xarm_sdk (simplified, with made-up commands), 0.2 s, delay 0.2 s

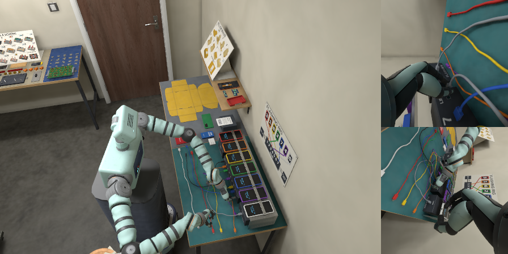R 531 -267 224, 56 -11 -82, 20 98 0, 11, tips 15 23 91, 14 56 92, 6 37 63. L 635 -36 49, 56 17 -81, -29 96 0, 3, tips 13 -29 105, 13 -50 106, 6 -38 52. Base. Camera 523 -867 1635, -9 66 -75, 99 10 -3
right.set_servo_cartesian([531.2, -267.1, 224.4, 179.7, 34.9, 168.4])
right.set_gripper_position(113)
right.move_thumb(14.6, 23.0, 90.9)
right.move_index(14.5, 55.7, 91.6)
right.move_middle(5.5, 36.8, 62.6)
left.set_servo_cartesian([635.5, -36.0, 49.3, 180.0, 35.9, -163.0])
left.set_gripper_position(32)
left.move_thumb(13.3, -28.6, 105.1)
left.move_index(13.0, -50.3, 105.5)
left.move_middle(5.7, -38.1, 52.5)
base.move(0.0, 0.0, 0.0)

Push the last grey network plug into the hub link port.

right.set_servo_cartesian([531.2, -266.9, 224.5, 179.8, 35.0, 168.4])
right.set_gripper_position(110)
right.move_thumb(14.5, 23.1, 90.9)
right.move_index(14.2, 54.9, 91.4)
right.move_middle(5.5, 36.9, 62.7)
left.set_servo_cartesian([637.4, -33.4, 46.3, 180.7, 30.5, -163.2])
left.set_gripper_position(0)
left.move_thumb(14.3, -39.6, 102.1)
left.move_index(15.0, -40.3, 102.5)
left.move_middle(5.6, -38.2, 52.5)
